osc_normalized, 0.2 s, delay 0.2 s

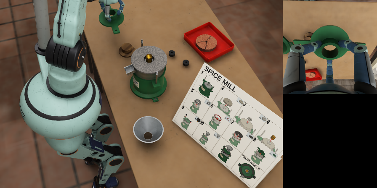R 230 334 160, 1 1 -100, 50 86 1, 51, tips 0 -33 146, 29 17 146, -31 17 146. Base. Camera -63 -894 1275, 20 54 -82, 94 -34 0

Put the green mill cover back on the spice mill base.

[0.043, -0.252, 0.147, -0.001, 0.002, 0.015, 0.48, 0.000, 0.000, 0.000, 0.009, -0.003, 0.001, 0.004, 0.010, 0.001, 0.000, 0.000, 0.000]
